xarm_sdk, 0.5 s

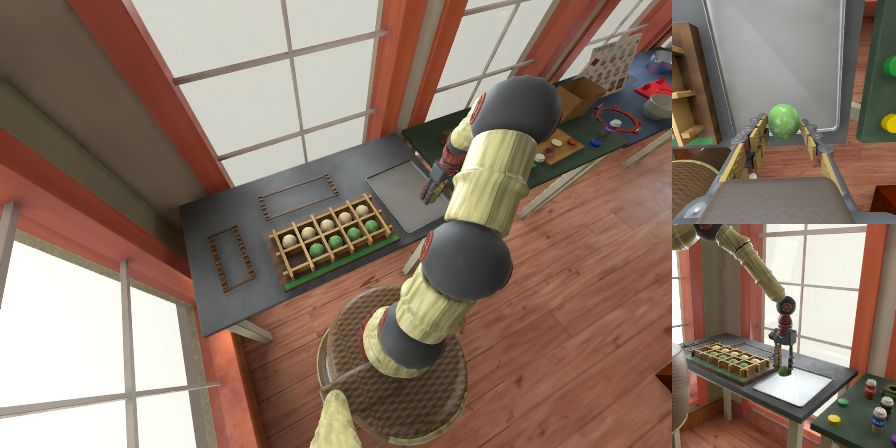R 439 -430 920, 0 0 -100, 4 -100 0, 51. Base. Camera 38 160 1730, 46 -20 -87, -39 -92 0
arm.set_servo_cartesian([438.8, -430.2, 920.1, 179.8, -0.1, 2.4])
arm.set_gripper_position(330)
base.move(0.0, 0.0, 0.0)

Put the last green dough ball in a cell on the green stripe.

arm.set_servo_cartesian([434.3, -301.0, 917.8, 180.3, -0.1, 2.4])
arm.set_gripper_position(328)
